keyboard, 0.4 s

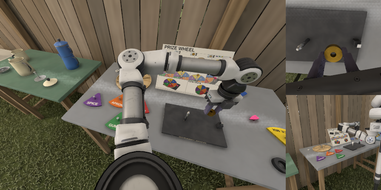R 322 419 287, 0 100 0, 100 0 3, 38. Base. Camera 549, 0 73 68, 100 0 0

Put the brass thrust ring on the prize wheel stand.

> a73 r6 w42 x11
